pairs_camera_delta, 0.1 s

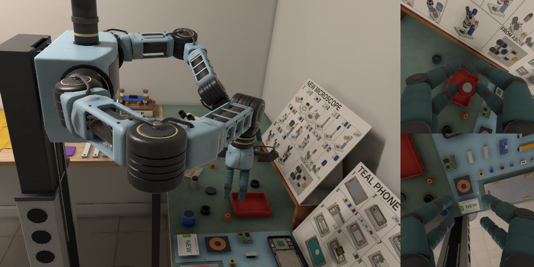R 88 142 853, -8 89 46, -13 45 -89, 38, tips 19 -27 131, 19 27 131, -19 27 131, -19 -27 131. L 169 27 1088, 60 70 39, 49 6 -87, 18, tips 19 17 131, 19 -17 131, -19 -19 132, -19 19 132. Base. Camera 1530, 7 -89 -46

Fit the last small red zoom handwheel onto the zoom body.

R: position x=+0 y=-1 z=+1 rotation rx=-0.1 ry=+0.0 rz=+0.0 grip=-1 middle middle_x=+0 middle_y=+0 middle_z=+0 | L: position x=+12 y=-52 z=+65 rotation rx=-13.0 ry=-4.5 rz=-1.0 grip=-1 thumb thumb_x=+0 thumb_y=+0 thumb_z=+0 index index_x=+0 index_y=+0 index_z=+0 middle middle_x=+0 middle_y=+14 middle_z=-5 ring ring_x=+0 ring_y=-14 ring_z=-4 | base forward=+0 left=+0 turn_left=+0.0
